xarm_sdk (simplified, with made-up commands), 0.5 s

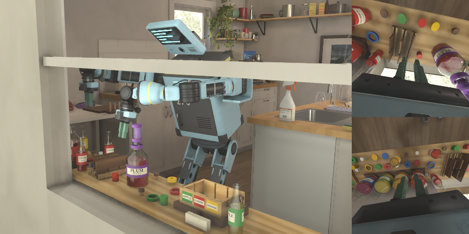R 435 -456 312, 0 1 -100, 1 100 1, 20. L 516 -118 196, 22 -4 -98, 20 98 1, 20. Base. Camera 1746 1147 599, -78 -60 -18, -61 79 0
right.set_servo_cartesian([435.5, -456.4, 312.3, 179.6, 0.2, 179.4])
right.set_gripper_position(157)
left.set_servo_cartesian([516.0, -117.9, 195.7, 179.6, 12.6, 168.7])
left.set_gripper_position(154)
base.move(0.0, 0.0, 0.0)

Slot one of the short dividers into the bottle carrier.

right.set_servo_cartesian([435.6, -456.5, 312.4, 179.5, 0.2, 179.4])
left.set_servo_cartesian([521.0, -159.4, 131.9, 179.6, 15.3, 166.6])
